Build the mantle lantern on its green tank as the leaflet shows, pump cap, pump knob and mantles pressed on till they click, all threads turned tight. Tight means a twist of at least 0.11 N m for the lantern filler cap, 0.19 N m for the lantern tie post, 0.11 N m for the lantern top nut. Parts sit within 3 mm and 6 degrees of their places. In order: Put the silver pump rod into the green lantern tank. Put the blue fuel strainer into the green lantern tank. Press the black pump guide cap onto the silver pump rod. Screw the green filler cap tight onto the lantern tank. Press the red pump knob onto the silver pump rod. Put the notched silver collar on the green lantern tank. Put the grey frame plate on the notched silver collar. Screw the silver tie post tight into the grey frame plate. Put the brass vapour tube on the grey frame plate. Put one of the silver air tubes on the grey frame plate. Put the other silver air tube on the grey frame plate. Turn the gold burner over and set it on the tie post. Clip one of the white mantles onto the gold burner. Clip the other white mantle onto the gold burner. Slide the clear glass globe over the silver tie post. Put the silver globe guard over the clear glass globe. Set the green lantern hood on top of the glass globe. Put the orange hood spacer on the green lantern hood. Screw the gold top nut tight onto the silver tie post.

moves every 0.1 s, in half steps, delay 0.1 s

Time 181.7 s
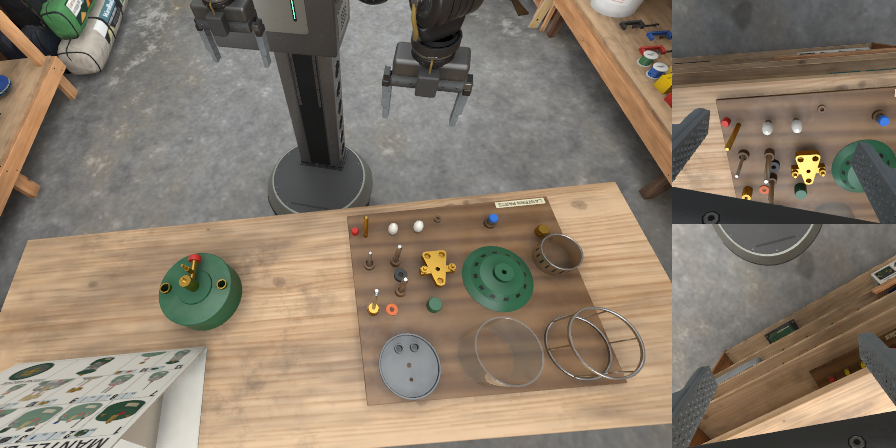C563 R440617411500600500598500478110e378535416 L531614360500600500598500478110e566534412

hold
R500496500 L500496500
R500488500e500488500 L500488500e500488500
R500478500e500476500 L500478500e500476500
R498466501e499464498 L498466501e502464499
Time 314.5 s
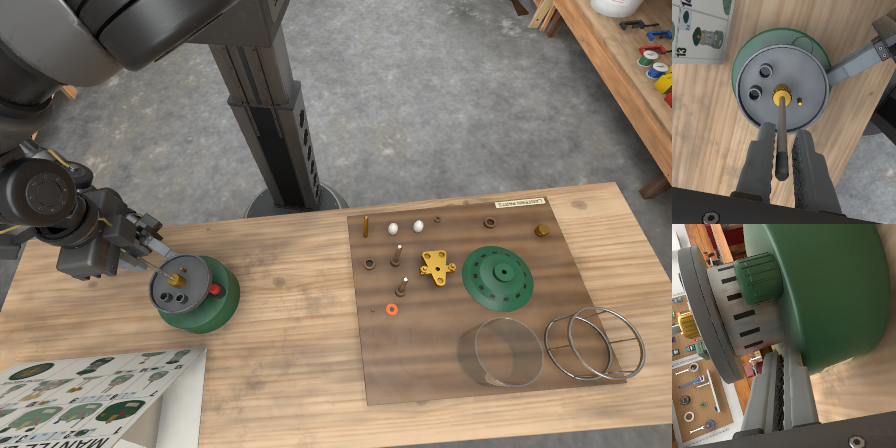C563 R404663310582530451475595516003e303612379 L412621295500600500474500597015e466525310

L499502498500374500500
L499502498502374499500e501512497
L499500498499372498500e500500500
L499500498499372498500e496494502
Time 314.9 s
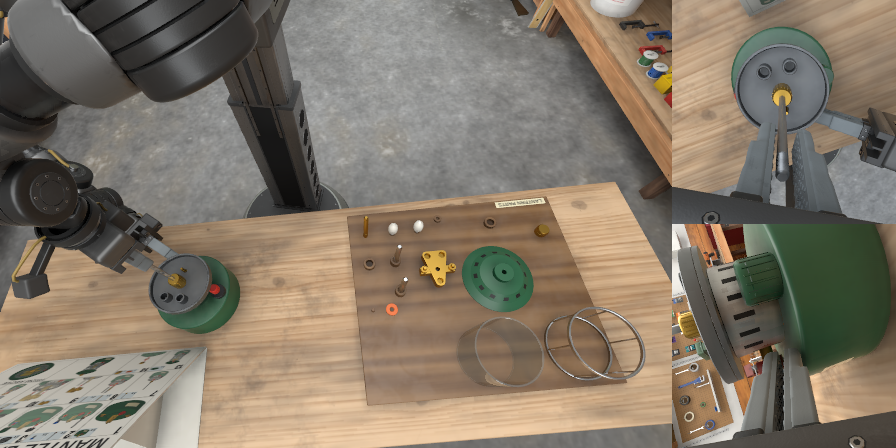C563 R404663310582530451475595516003e302612379 L412621295499600500409499542015e468530308

L502500499500374500500
L501500497500374500500e500500500
L501502497500374500500e496496502
L501500497500372500500e495492503
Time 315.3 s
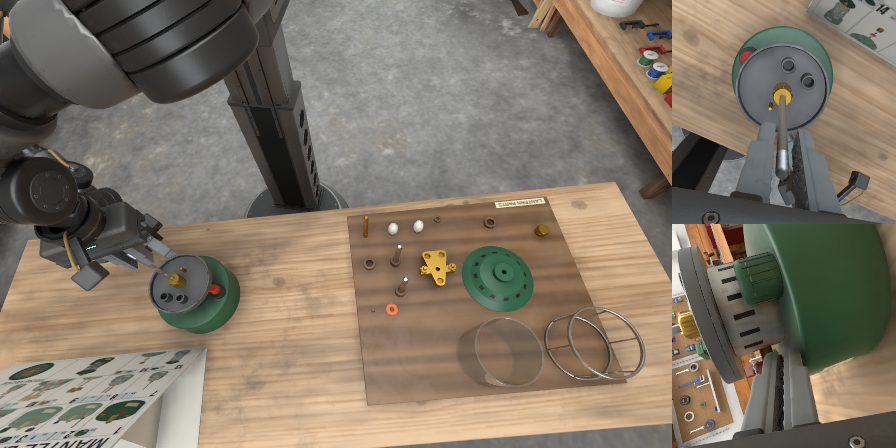C563 R404663310582530451475595516003e303612379 L412621295500600499410499456015e468531308

L500500500502374499500e496496502
L500500500502372499500e498500501
L500502500500372500500e500502500
L500502500500374500500e502502499
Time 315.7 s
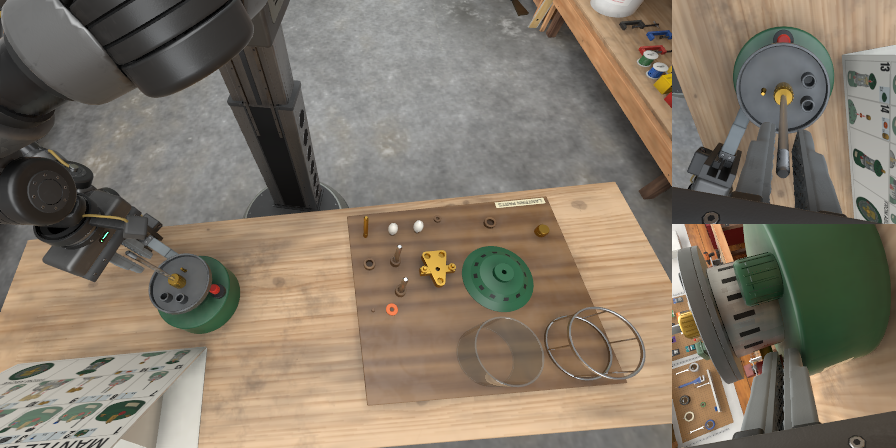C563 R404663310582530451475595516003e303612379 L412621295500600500478500402015e468530308

L500500500500374500500e498496501
L500500500502372499500
L500500500500382500500e497506499
L500502500500424500500
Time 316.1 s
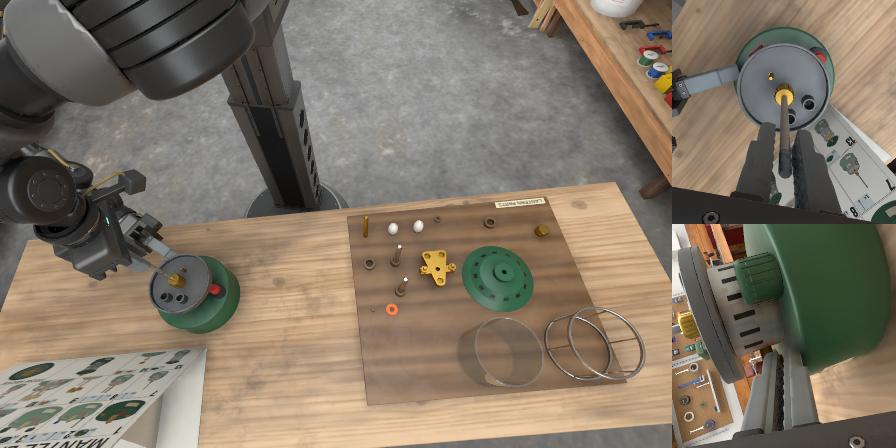C563 R404663310582530451475595516003e303612379 L412621295500600500562500421015e468530308

L499500498500470500500
hold
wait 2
L502500499500500500485
hold
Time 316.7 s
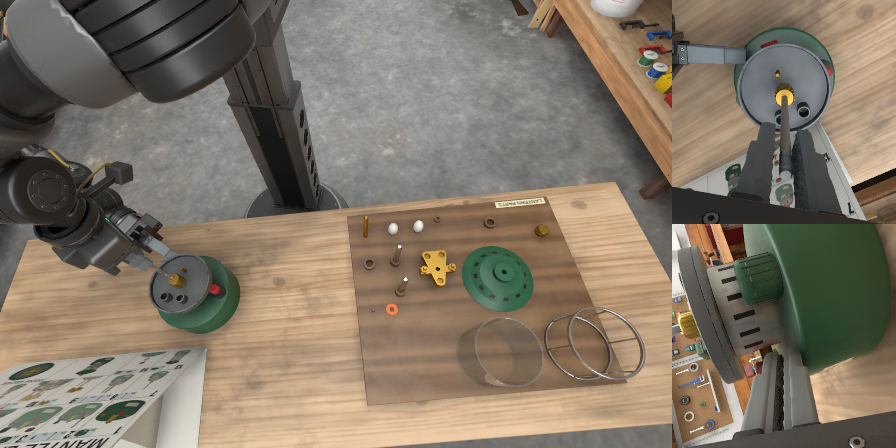C563 R404663310582530451475595516003e303612379 L412621295500600500578500438015e468531308

hold
L499502498
hold
hold
L499502498500526500500
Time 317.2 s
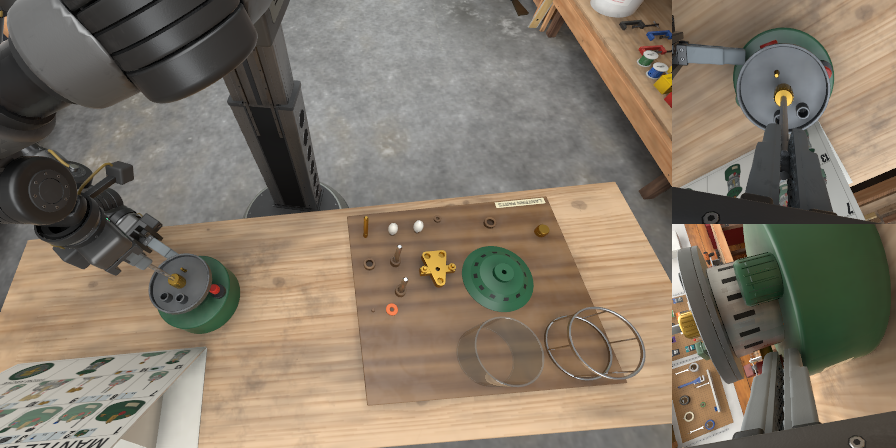C563 R404663310582530451475595516003e303612379 L412621295500600500578500438007e468531308

L499502498500574500500
L499502498500610500500e489470509
L497502497500624500500
L497502497500626500500
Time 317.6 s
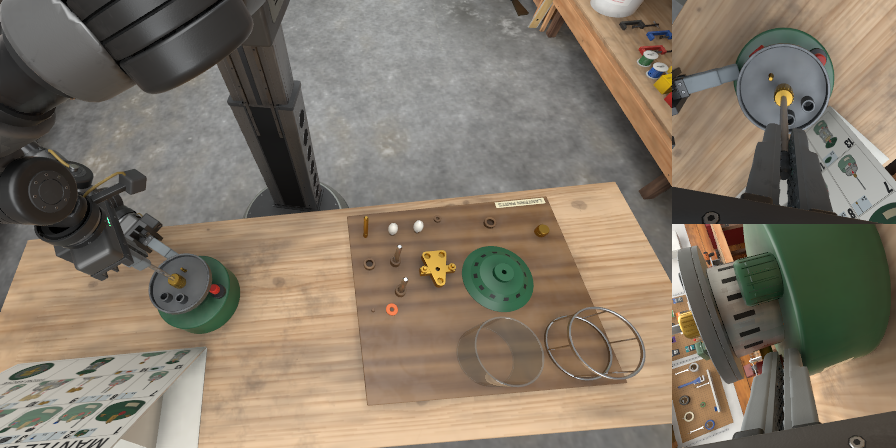C563 R404663310582530451475595516003e303612379 L412621295500600500545500411007e467528309

L497502497500626500500
L497502497500626500500e486470513
L497502497500628500500
L497502497500628500500
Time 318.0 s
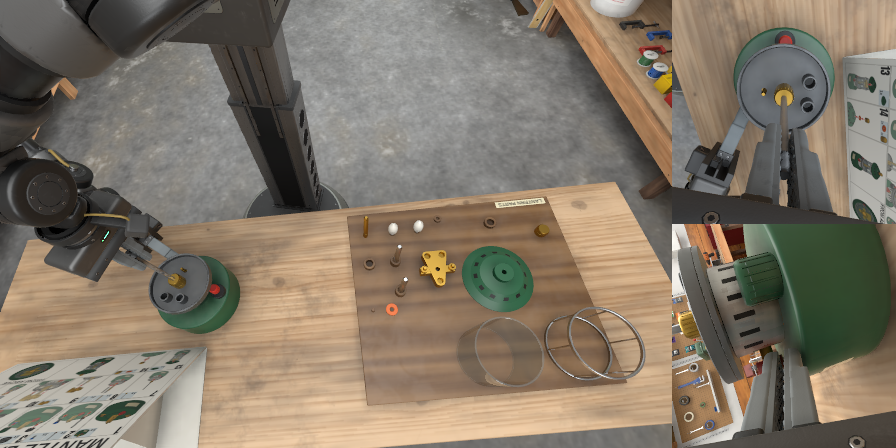C563 R404663310582530451475595516003e303612379 L412621295500600500460500409007e465522311

L497502497500628500500
L496502500500626500500e493484508
L496502500501626502500e498496501
L496502500501628502500e503506497
